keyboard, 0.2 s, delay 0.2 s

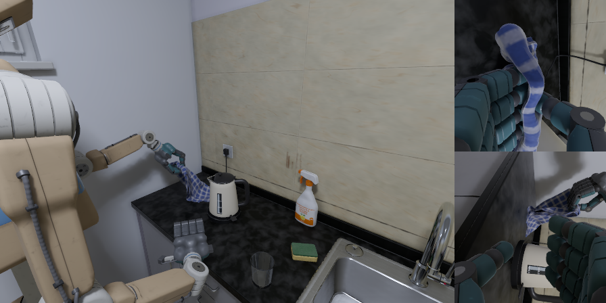R -177 630 748, -23 18 96, -4 -98 18, 50, tips 0 -39 180, 43 36 184, 14 36 184, -14 36 184, -43 36 184. L -285 503 1156, 50 79 36, 63 -61 47, 0, tips 0 14 177, 43 -8 183, 14 -8 183, -14 -8 183, -43 -8 183. Camera 1515, -1 34 94, 100 3 0

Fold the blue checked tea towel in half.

R> x1 L> a2 r37 s1 e1 j1
